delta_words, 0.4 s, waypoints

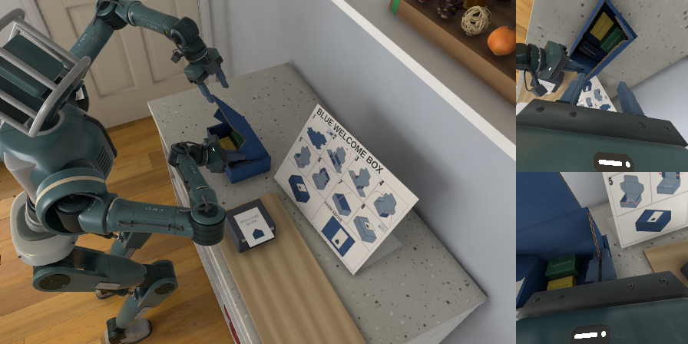R -55 981 892, 84 40 37, 39 3 -92, 2. L -124 810 999, 36 93 -8, 58 -16 80, 60. Base. Camera 1093, 0 77 64, 100 0 0

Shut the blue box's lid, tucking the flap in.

R right 0 tipaway 0 close 2 L right 52 down 14 near 17 tipaway 14 cw 22 tipleft 11 B500500500
